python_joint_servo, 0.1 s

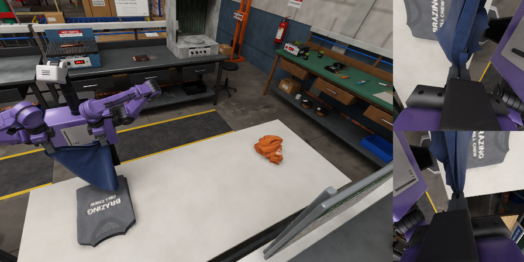R joints 133 40 96 110 7 -138 40, 323 -108 1223, -1 0 -100, 100 3 -1, 5. L joints 157 39 67 116 108 113 121, 322 108 1191, -1 0 -100, -100 -2 1, 8. Torso joints 727. Base. Camera 1108 214 1909, -65 35 -67, 42 91 7
right.servo_j([2.328, 0.702, 1.676, 1.924, 0.129, -2.406, 0.701])
right.gripper.move(0.005)
left.servo_j([2.746, 0.684, 1.176, 2.018, 1.880, 1.969, 2.116])
left.gripper.move(0.008)
torso.move(0.727)
base.move(0.000, 0.000, 0.000)

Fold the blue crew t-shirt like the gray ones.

right.servo_j([2.341, 0.707, 1.681, 1.938, 0.139, -2.403, 0.709])
right.gripper.move(0.000)
left.servo_j([2.758, 0.691, 1.185, 2.032, 1.887, 1.973, 2.128])
left.gripper.move(0.007)
base.move(-0.023, 0.000, 0.003)
